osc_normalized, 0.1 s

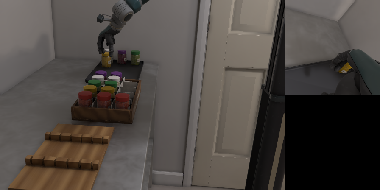R 581 -371 116, 0 0 -100, 70 -71 0, 56, tips 15 11 124, 23 82 126, 6 82 125, -10 41 66, -21 39 60. Base. Camera 316 1021 446, 6 -93 -36, -100 -8 3

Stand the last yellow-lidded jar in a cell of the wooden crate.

[0.027, -0.151, -0.008, 0.000, 0.000, 0.000, -0.17, 0.000, 0.000, 0.000, 0.000, 0.000, 0.000, 0.000, 0.000, 0.000, 0.000, 0.000, 0.000, 0.000, 0.000, 0.000, 0.000, 0.000, 0.000]
